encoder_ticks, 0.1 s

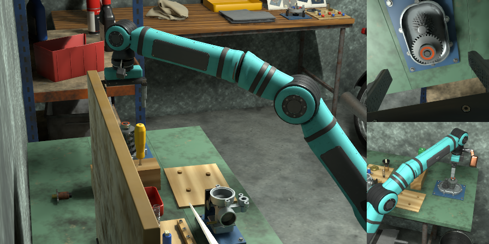R joints 30 33 47 0 100 58, 837 -447 1027, 0 0 -100, 100 4 0, 110. Base. Camera 1032 1326 1730, -19 -90 -39, -98 21 0
2389,2420,2584,2050,3185,2705,110,0,0,2048

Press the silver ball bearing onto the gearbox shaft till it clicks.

2389,2444,2495,2050,3252,2705,110,0,0,2048
